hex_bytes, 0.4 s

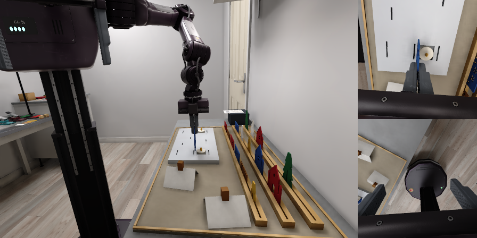R -165 -28 253, 0 100 0, -89 0 -45, 110. L 46 227 629, 0 100 0, 99 0 -13, 2. Base. Camera 349, -2 27 96, 100 7 0

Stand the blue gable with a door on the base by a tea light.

7FA8047FD80080080000080B7E7813800800800FFA800800800
